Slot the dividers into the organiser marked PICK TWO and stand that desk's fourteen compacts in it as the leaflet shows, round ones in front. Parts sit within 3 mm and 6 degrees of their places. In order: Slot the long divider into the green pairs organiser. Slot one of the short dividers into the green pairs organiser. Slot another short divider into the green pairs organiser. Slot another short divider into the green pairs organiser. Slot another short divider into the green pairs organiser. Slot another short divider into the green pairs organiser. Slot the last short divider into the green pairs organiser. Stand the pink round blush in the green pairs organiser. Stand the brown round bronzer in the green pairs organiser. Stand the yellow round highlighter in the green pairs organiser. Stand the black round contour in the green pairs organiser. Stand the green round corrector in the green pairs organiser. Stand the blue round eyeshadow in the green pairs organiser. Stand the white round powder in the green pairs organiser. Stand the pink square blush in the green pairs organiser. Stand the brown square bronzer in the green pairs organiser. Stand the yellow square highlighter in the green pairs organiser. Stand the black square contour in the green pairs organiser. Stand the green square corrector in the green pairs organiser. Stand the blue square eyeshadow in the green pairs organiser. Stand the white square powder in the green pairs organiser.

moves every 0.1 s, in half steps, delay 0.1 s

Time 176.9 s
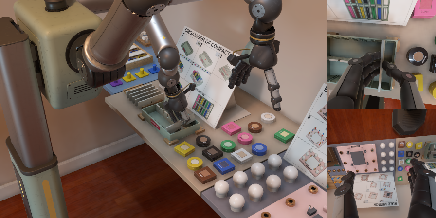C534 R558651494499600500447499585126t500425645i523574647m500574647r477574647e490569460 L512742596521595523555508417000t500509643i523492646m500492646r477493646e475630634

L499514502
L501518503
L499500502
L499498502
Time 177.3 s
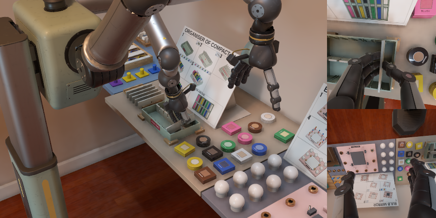C534 R558651494499600500447499585126t500425645i523574647m500574647r477574647e490569460 L512743596521595524555509417000t500508642i523492646m500492646r477493646e475630633

hold
hold
hold
hold
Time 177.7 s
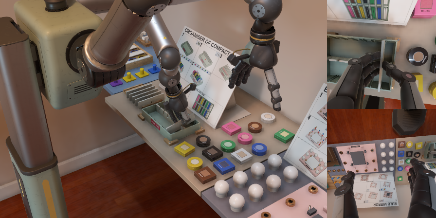C534 R558651494499600500447499584126t500425645i523574647m500574647r477574647e490569460 L512742596520595523555509417000t500508643i523492646m500492646r477493646e475630634

L499488502498500503500
L499474502494500506500
L499460502492500509500
L497452501493502512500
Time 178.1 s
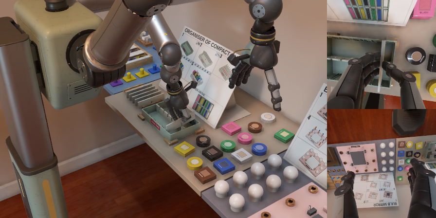C534 R558651494499600500447499585126t500425645i523574647m500574647r477574647e490569460 L513739596517596521555508417000t500508643i523492646m500492646r477492647e474629635

L499462502495502508500
L499480502
L499490502499500502500
L499494502
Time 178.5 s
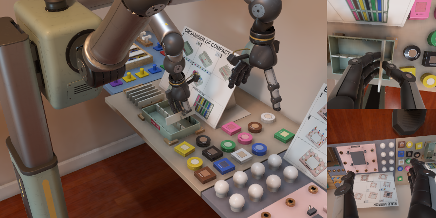C534 R558651494499600500447499585126t500425645i523574647m500574647r477574647e490569460 L513733596513598518554508416000t500508643i523492646m500492646r477492647e473624638

L499496502
L499496502
hold
hold
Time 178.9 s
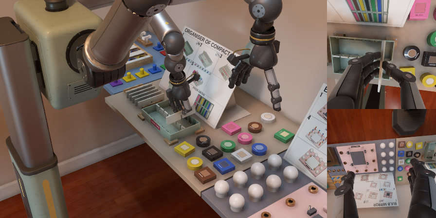C534 R558651494499600500447499585126t500425645i523574647m500574647r477574647e490569460 L513732596512598518554509416000t500508643i523492646m500492646r477492647e473624638

hold
L497502501
L498506499498500503500
L498508499497500505500
L500510500497500505500
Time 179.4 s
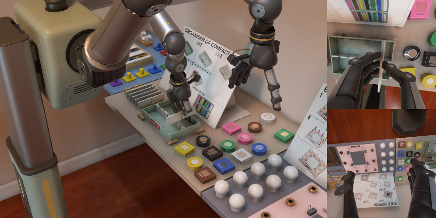C534 R558651494499600500447499585126t500425645i523574647m500574647r477574647e490569460 L513733596511598517554509416000t500508643i523492646m500492646r477492647e473624638

L500510500495500504500
L498510499495500504500
L497508501498500503500
L497508501
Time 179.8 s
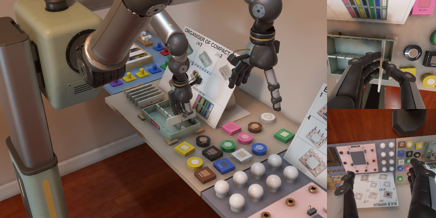C534 R558651494499600500447499585126t500425645i523574647m500574647r477574647e490569460 L513736596507599514554508416000t500508643i523492646m500492646r477492647e473626638

L497508501
L497508501
L497508501
L497508501
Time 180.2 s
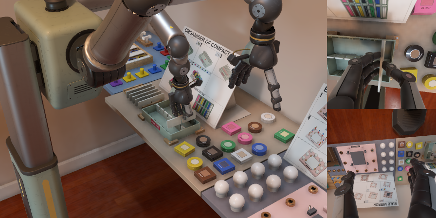C534 R558651494499600500447499585126t500425645i523574647m500574647r477574647e490569460 L514738596507599514554508416000t500508643i523492646m500492646r477492647e473628638

L497508501
L502504501
L502502501
L499504502502500497500
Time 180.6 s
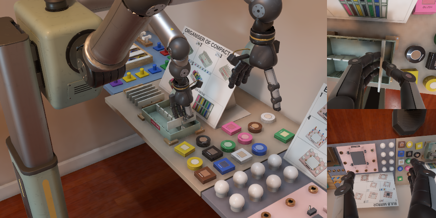C534 R558651494499600500447499585126t500425645i523574647m500574647r477574647e490569460 L514739596507599514554508416000t500508643i523492646m500492646r477492647e473629637

L494506501504500493500
L496506500504500493500
L494510499504500493500
L492514497504500493500
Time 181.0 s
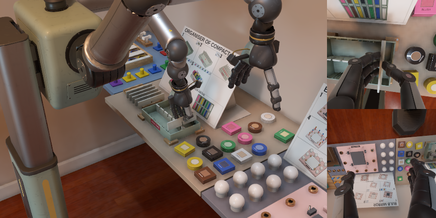C534 R558651494499600500447500585126t500425645i523574647m500574647r477574647e490569460 L514740596511598517554508416000t500508642i523491646m500492647r477492646e474629637

L499498502500500500500
Lt500480489m500516493
L502500501
hold
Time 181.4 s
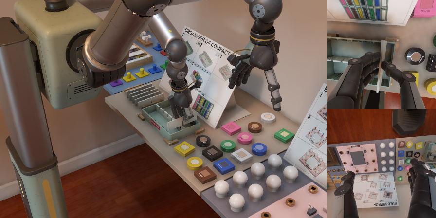C534 R558651494499600500447499585126t500425645i523574647m500574647r477574647e490569460 L514740596512598518554509416000t500507642i523491647m500491647r477492647e474629637

hold
hold
L497488501498500503500
L497478501497500505500
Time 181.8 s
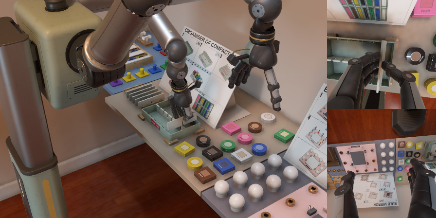C534 R558651494499600500447499585126t500425645i523574647m500574647r477574647e490569460 L514740596511598517554509416000t500507642i523491647m500491647r477492647e474629636

L497470501495500504500
L496470500496500507500
L496476500
L496486500
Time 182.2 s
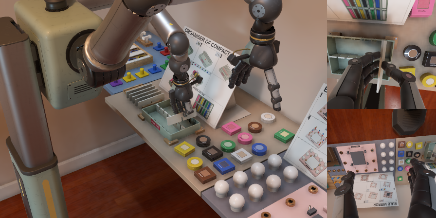C534 R558651494499600500447499585126t500425645i523574647m500574647r477574647e490569460 L514734596507599515554509416000t500507642i523491647m500491647r477492647e473626638

L496492500
L496494500
hold
L496496500
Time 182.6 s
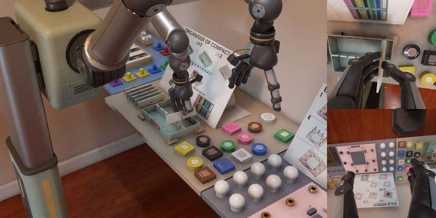C534 R558651494499600500447499585126t500425645i523574647m500574647r477574647e490569460 L513733596507599515554509416000t500507642i523491647m500491647r477492647e473625638

hold
L497498501
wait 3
L497502501500498500500
L498508499
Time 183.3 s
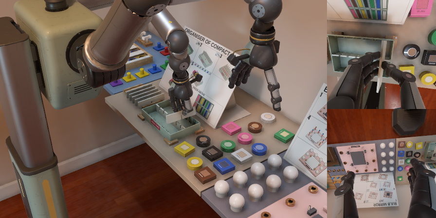C534 R558651494499600500447499585126t500425645i523574647m500574647r477574647e490569460 L513732596507599515554509416000t500507642i523491647m500491647r477492647e473625638

L498510499
L498510499498498499500
L497510501
L499510502501498498500
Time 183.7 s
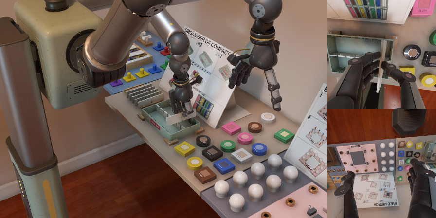C534 R558651494499600500447499585126t500425645i523574647m500574647r477574647e490569460 L514735595506599514555508417000t500507642i523491647m500491647r477492647e473626638

L499508502t500481490i500516492m500516492r500515493
L497508501
L497508501
L497508501
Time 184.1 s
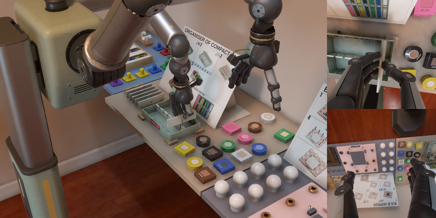C534 R558651494499600500447499585126t500425645i523574647m500574647r477574647e490569460 L514737596507599515556509417000t500508642i523491647m500492647r477492647e473628637

L497508501
L497508501
L499506502
L501502503
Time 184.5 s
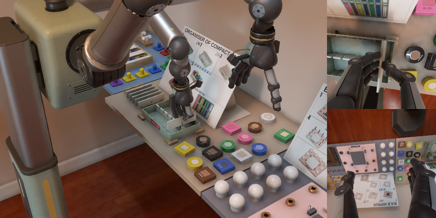C534 R558651494499600500447499585126t500425645i523574647m500574647r477574647e490569460 L514739596507599515556509417000t500508642i523491647m500492647r477492647e474629637

L499502502502500497500
L497504501504500493500
L496506500504500493500
L496510500504500493500
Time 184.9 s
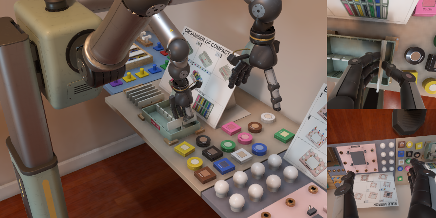C534 R558651494499600500447499585126t500425645i523574647m500574647r477574647e490569460 L514740596509598516556509417000t500508642i523491646m500492647r477492647e474630636

L494512499504500493500
L499498502500500500500
hold
L501502503
